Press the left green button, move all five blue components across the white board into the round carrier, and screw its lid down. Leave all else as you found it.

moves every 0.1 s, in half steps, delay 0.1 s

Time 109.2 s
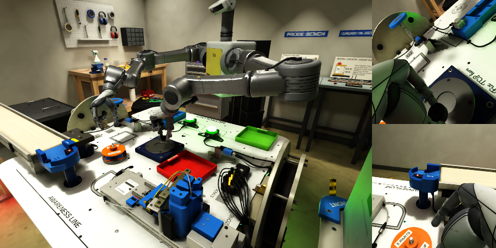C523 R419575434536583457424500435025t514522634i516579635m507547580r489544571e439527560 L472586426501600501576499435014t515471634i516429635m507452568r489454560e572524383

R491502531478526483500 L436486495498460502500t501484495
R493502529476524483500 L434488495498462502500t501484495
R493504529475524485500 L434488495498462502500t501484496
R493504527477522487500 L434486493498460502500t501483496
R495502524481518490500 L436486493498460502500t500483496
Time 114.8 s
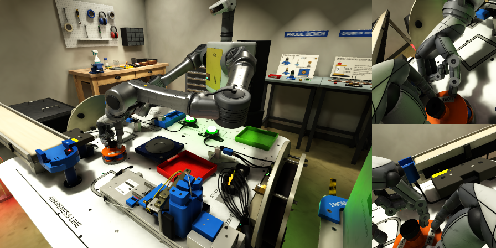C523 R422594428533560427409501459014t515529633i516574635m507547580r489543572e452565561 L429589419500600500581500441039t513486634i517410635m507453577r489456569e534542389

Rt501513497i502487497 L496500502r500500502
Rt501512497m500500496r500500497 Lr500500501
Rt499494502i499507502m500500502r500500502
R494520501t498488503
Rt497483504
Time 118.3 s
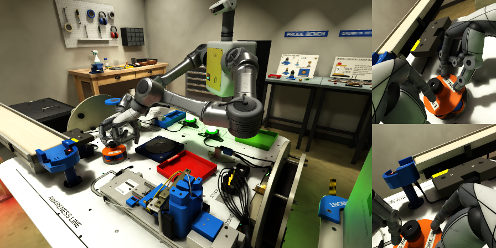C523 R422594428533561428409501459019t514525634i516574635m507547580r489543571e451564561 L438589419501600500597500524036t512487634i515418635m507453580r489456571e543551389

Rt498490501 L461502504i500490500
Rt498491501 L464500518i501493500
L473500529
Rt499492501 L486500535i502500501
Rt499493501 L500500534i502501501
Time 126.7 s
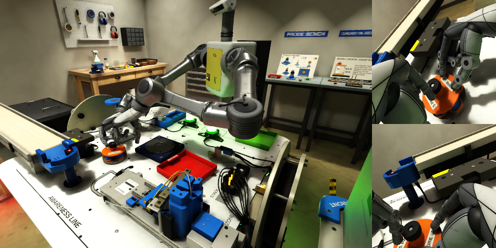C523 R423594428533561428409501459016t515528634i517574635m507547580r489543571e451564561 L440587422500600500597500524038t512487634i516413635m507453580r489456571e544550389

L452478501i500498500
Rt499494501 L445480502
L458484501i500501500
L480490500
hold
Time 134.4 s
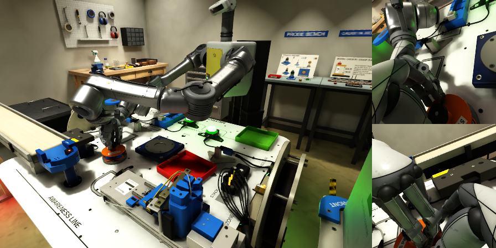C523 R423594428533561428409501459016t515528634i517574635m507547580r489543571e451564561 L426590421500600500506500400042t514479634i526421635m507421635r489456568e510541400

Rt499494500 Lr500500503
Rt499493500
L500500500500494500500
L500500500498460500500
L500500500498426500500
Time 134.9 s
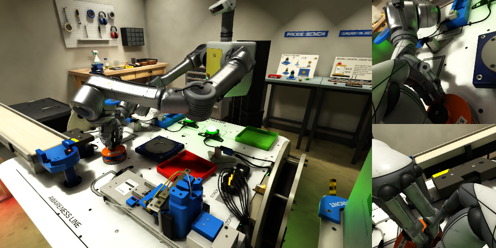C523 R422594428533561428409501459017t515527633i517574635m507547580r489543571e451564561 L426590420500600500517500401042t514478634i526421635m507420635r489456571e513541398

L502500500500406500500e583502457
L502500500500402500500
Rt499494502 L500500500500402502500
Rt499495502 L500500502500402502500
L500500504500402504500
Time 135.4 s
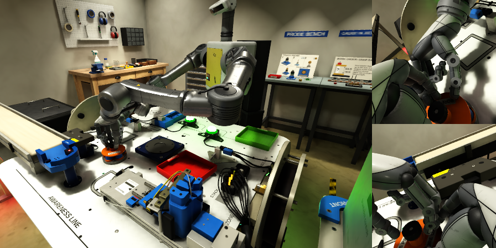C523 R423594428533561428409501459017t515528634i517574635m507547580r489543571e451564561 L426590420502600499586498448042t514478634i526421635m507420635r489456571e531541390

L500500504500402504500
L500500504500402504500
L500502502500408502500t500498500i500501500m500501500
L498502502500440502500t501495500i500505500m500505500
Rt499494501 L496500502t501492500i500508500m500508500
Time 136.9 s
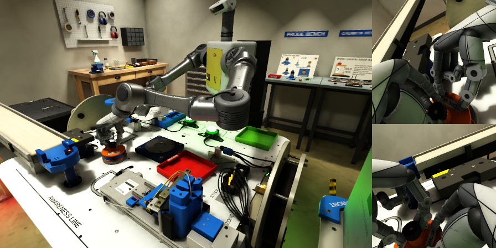C523 R423594428533561428409501459017t515528634i517574635m507547580r489543571e451564561 L426590420501600500597499476023t515469633i525429635m507430633r489456564e534542389

L498500502502574500500t502470489m500511496r500499497
L498498502500576500500t502471489i498514495m500510496r500499498
L498498504500576500500t502472490i498513496m500509497r500499498
L498498504502576500500t502473490r500499499
L500498504502578500500t501473490r500499499
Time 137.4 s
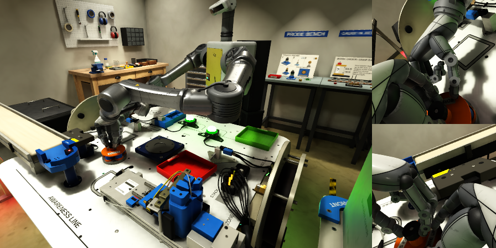C523 R422594428533561428409501459017t515527634i517574635m507547580r489543571e451564561 L426590420500600499558500418023t515469633i526429635m506431634r489454560e526539391

L500498504502578500500t501474491
L501500506500576498500t501475491i497515495m500507497
L505498507500572498500t501476492m500505498
Rt499496501 L507498507500548498500t500477492m500504498
L508500505500522496500t501475492i499520495m501505499
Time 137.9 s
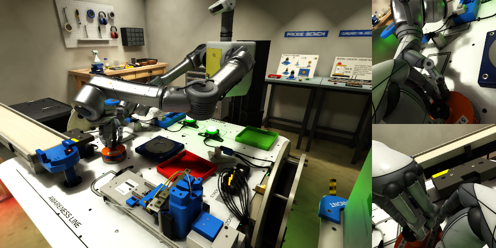C523 R422594428533561428409501459019t514525634i517574635m507547580r489543571e451564561 L425590420499600500508500400019t516467633i524427635m506436632r489454560e511539399

Lt500476492m501502500
Rt499498501 Lt500476492i499519494
Lt500482495i499513497m500501500
Rt500499501 Lt500494499i499504499m500500499
Ri499500501 Lt500500499i500499500m500499500
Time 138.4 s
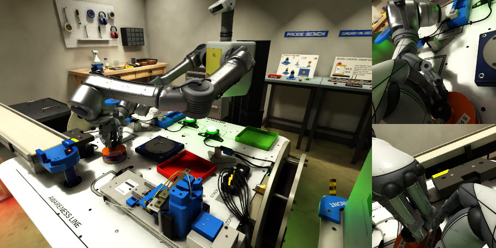C523 R423594428533561428409501459017t515527634i517574635m507547580r489543571e451564561 L425590420500600500507500400022t515469634i525427636m506435633r489454560e509539400

Li500499500
Lt500498499i500498500m500500499
Ri500500499 Lt500498500i500498500m500499500
Lt500499500i500496500m500497500
Lt499504500i500493500m500490501r500501503
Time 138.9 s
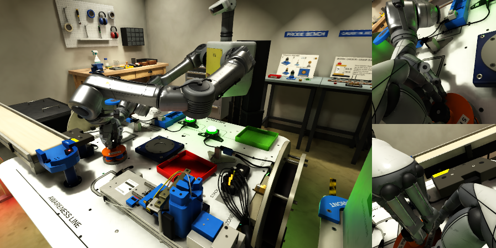C523 R423594428533561428409501459016t515528634i516574635m507547580r489543571e451564561 L426590420500600500507500400028t515473634i525424636m506432633r489454560e509539400

Lt499508499i500491499m501484501r500501506
Lt498512499i501492499m501484501r500501506
Lt499508500m501491501r500501506
Lt499503501i501497501m500498501r500501505
Li500497501r500502504
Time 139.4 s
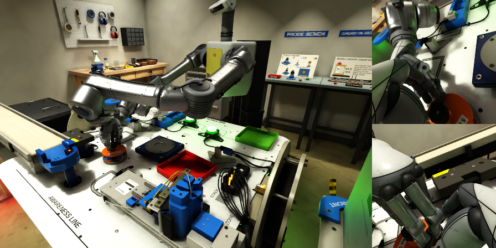C523 R423594428533561428409501459016t515528634i516574635m507547580r489543571e451564561 L426590420500600500507500400051t513484634i525417635m507416635r489456568e509539400

Lr500501503
L500498502t500499500i500496500
L500484502
R498516504t499496501 L502466502i501495500
R498500504 L510444503i501498500
R495478506 L518430504i500502500
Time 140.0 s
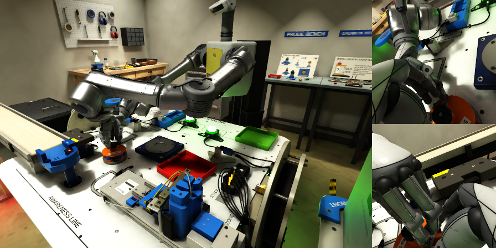C523 R423594428533561428409501459016t515528634i516574635m507547580r489543571e451564561 L426586421501600500507500400051t513482634i526413635m507417635r489457571e510536399

R492446521t499496500e476470519 L525424507i500503500
R488418539t500500499e464454538 L533428512
R482418554t501502499e460448550 L531442513500500500500
R479426558t501503499 L521460510
R480446550 L509482505
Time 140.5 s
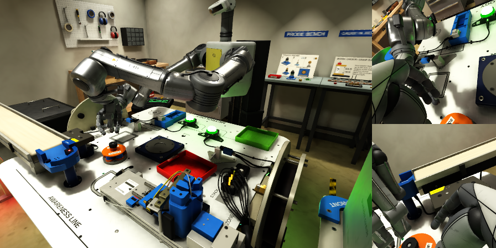C523 R418578438531562428408499460018t514526634i516574635m507547580r489543571e443555572 L432568422500600500507500400049t513482634i526416635m507417635r489457571e516529394

R486462537
R494480519
hold
L504498502
R502498504
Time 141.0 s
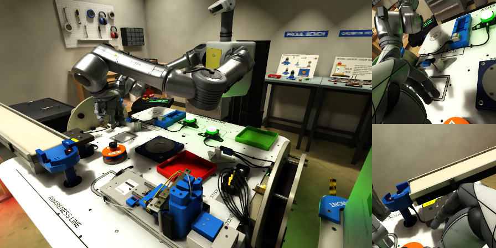C523 R416573442531562428409500460017t515527634i516574635m507547580r489543571e441551576 L433568422500600500507500400049t513482634i526416635m507417635r489457571e516529394

hold
hold
L502498504
L504496504
hold
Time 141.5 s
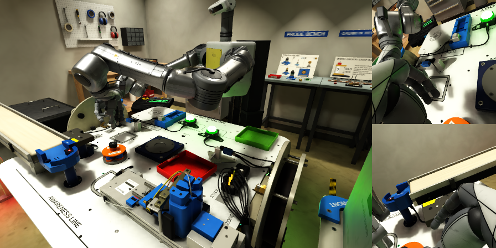C523 R416573442532562428409500460017t515527634i516574635m507547580r489543571e441551576 L433568422500600500507500400049t513482634i526416635m507417635r489457571e516529394

hold
hold
R505514491 L500502502500492500500t500497500i500503500m500503500
R513532475 L498506502500482500500t500495500i499502500m500502500
R523552458 L496510500500474500500t501486498i499507500m500506499r500500497e515504494
R528562447 L496512500500468502500t500499500i500502500m500501500r499500500e519502490
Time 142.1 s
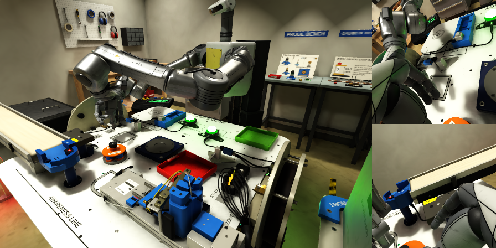C523 R418579437532562428409500459017t515527634i516574635m507547580r489543571e444555571 L432569422501600500517500402041t514477634i525419635m507420635r489457571e519529393

R526568449 L496514502500462502500r500500501e523504489
R523564458 L494516501500460500500r500500502
R515552477 L494514501500460500500
R507540493 L494514501500462502500
R502530502 L494514499500462502500
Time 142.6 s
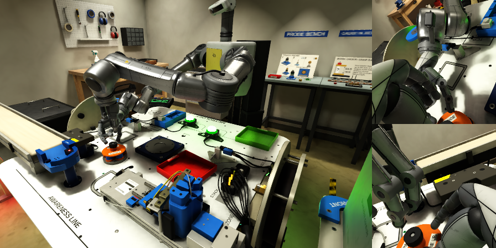C523 R422594428532562428409500459017t515527634i516574635m507547580r489543571e452565561 L430574422501600500550500413043t514479634i526420635m507420635r489457572e526530390

R502524504e509508493 L494516499500460502500
R500526502t500499501e507506493 L492518499500460500500
R496524502t499497502 L490520497500462500500
Rt499495502 L488520497500462500500
Rt499494502 L490520497500460502500
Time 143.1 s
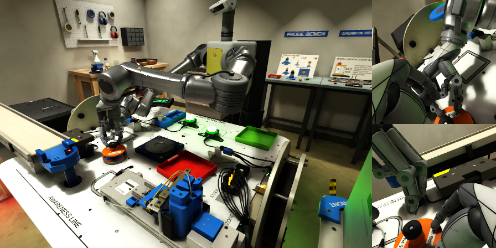C523 R423594428533561428409500459013t515531633i516574635m507547580r489543571e451564561 L429577422501600500574500433043t514479634i526420635m507420635r489457572e531532388

Rt499494502 L490518497498460502500
Rt499494502 L492520497498462500500
Rt499493502 L492528499500468500500
L494538499500476502500
Rt499492501 L496544500500486502500
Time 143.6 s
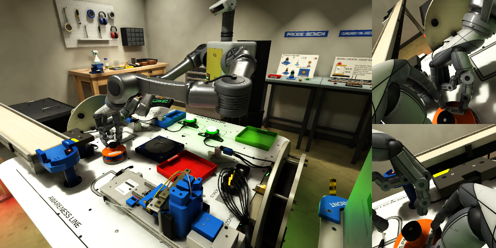C523 R423594428533561428409501459014t515530634i516574635m507547580r489543571e451564561 L426583421501600500592499460043t514479634i526420635m507420635r489457572e534535388

L500540500
Rt498491501 L500526500
Rt498491502
hold
Rt498490502 Lt501497500i500502500m500501500
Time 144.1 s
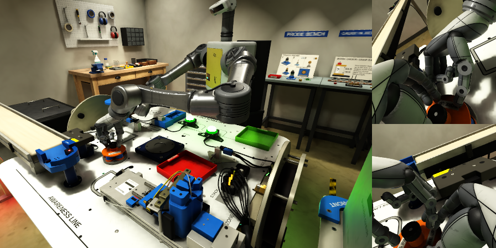C523 R423594428533561428409501459015t515529634i516574635m507547580r489543571e451564561 L426590421500600500593500464042t514478634i526420635m507420635r489457572e534539388

Lt501494500i500505500m500505500
Lt501494500i500508500m500508500
Rt498489502 Lt501495500i500507500m500510500
Lt501495500i500505500m500505500
Rt498488502 L500500502t500499500i499500500m500499500
Lt501487497i499505499m500504498r500500498
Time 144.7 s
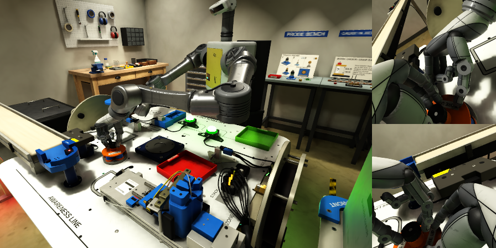C523 R423594428533561428409501459015t515529634i516574635m507547580r489543571e451564561 L426590421500600500593500464028t515473635i526429635m507428635r489457572e534538388

Rt498488502 Lt502474491i498511496m499511495r500500497
Lt504465486i498516494m499516493r500500497
Rt498487502 Lt503467487i498514495r500500497
Lt503467487i498515496m500516494r500500497
Lt503467487r500500497
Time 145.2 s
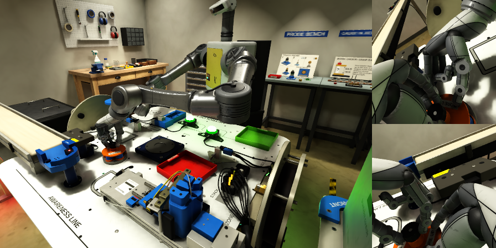C523 R422594428533561428409501459015t515529634i516574635m507547580r489543571e451564561 L427590421500600500593500464023t515470634i525431634m506429634r489456567e534539388

Rt498486501 L496498502500506500500t503468488i499514496r500500497
L498500502500532500500t502471489i499513495m500514494r500499497
L498500500500560500500t502474491i499510496m499512495r500499497
Rt498486501 L496500500500576500500t501478493i499508497m500510496r500499497
Rt497485502 L494498499500580500500t501480494i499506498m500509497
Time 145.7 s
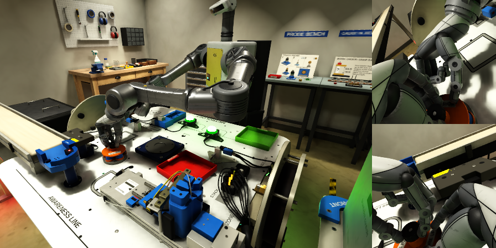C523 R422594428533561428409501459016t515528634i516574635m507547580r489543571e451564561 L426590420500600499571500429023t515470634i526431635m506431634r489455562e530537389

L496498504500582498500t501481494r500499498
L499498506500582498500t501480494i498509497
L499498506502582498500t501478493i498512497r500498499
L503498506502578498500t501478493
L505498507500552498500t501477493i499515496
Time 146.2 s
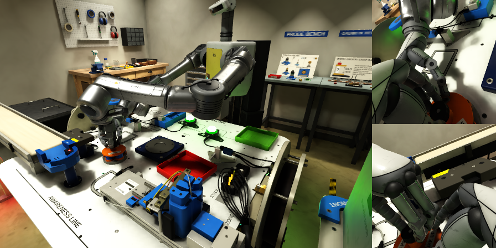C523 R422594428533561428409501459018t515527634i516574635m507547580r489543571e451564561 L426590420500600500516500401023t515470634i525429635m506433634r489453560e513538397

L503498506t501477493i498514496
Lt501477493i498513496
Lt501478493i498512496
Rt498488501 Lt501479494
Lt500484495i499509497m500504498
Lt500494499i500503500m500501500
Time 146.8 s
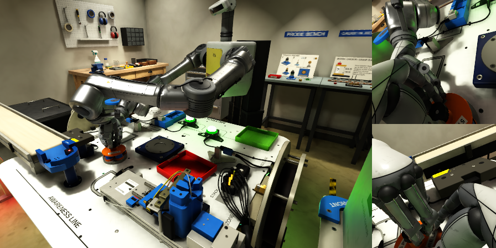C523 R422594428533561428409501459018t515526634i516574635m507547580r489543571e451564561 L426590421500600500507500400024t515471634i525429635m506432634r489453560e510538399

Rt498489501 Lt500501500i500499500m500499500
hold
Li500499500m500499500
Rt498489502 Lt500500499i500498500
Lt500502500i500496500m500497500
Rt498490502 Lt499506500i500493500m501492500r500501503
Lt498509500i500491500m501486500r500501505
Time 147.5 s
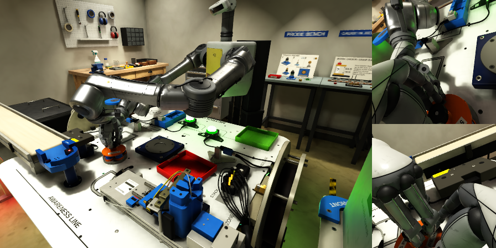C523 R422594428533561428409501459017t515527634i516574635m507547580r489543571e451564561 L426590421500600500507500400036t514476634i526423635m506425635r489454562e510538399

Li500492500m501489500r500501506
Rt498490501 Lr500501506
Li500497500r500501505
Lr500502504
Li500497500
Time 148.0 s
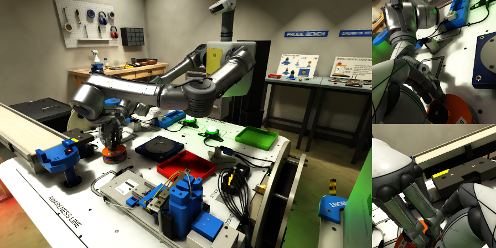C523 R422594428533561428409501459017t515527634i516574635m507547580r489543571e451564561 L426590421500600500507500400049t513483634i525418635m507416635r489456570e510538399

L500498500r500501502
L500484500
R500522500t498491501 L502466502i500497501m500500501
R500506500 L508444503i500500501e505468491
R500482504 L517432506i500501500
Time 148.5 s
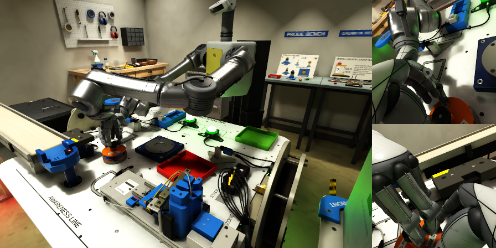C523 R422594428533561428409501459018t515526634i516574635m507547580r489543571e451563561 L427584421500600500507500400051t513483634i525415636m507416635r489457572e511534398

R494452519 L527426509
R488422537t500499500 L533428512t500499500
R482416554t501507499e462452552 L529440513
R479426560t501508499e462448554 L521460510
R480446552 L509482505
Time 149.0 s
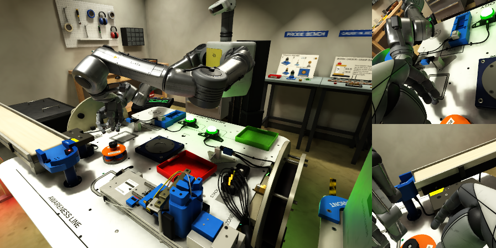C523 R418577439531562428408499460019t514525634i516574635m507547580r489543571e444555571 L433568423500600499507499400050t513482634i525416635m507416636r489457572e517527393

R486462535 L502494500
R494478517
Rt500501500
hold
hold
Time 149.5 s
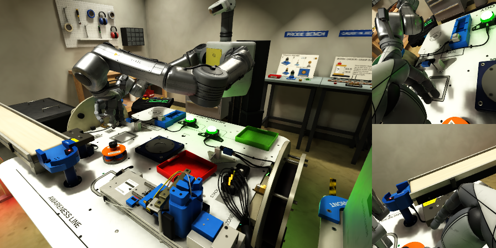C523 R416573441531562428409499460017t515527634i516574635m507547580r489543571e441551576 L433568422500600500507500400050t513482634i525416635m507416636r489457572e517527393

hold
hold
hold
hold
hold
